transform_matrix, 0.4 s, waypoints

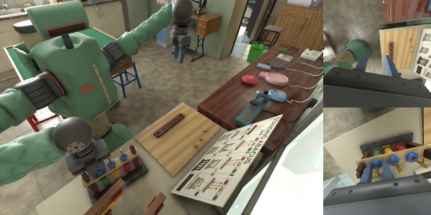R 568 -298 150, 0 0 -100, 32 95 0, 27. L 527 280 312, 0 0 -100, 86 -51 0, 44. Camera 876 -355 675, -41 58 -70, 81 58 0
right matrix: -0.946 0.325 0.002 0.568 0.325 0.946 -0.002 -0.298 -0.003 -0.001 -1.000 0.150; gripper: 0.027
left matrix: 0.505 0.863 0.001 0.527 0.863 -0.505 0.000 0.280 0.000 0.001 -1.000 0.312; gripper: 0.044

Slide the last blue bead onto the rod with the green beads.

right matrix: -0.946 0.324 0.002 0.568 0.324 0.946 -0.002 -0.297 -0.003 -0.002 -1.000 0.147; gripper: 0.037
left matrix: 0.505 0.863 0.001 0.527 0.863 -0.505 -0.001 0.280 -0.001 0.001 -1.000 0.312
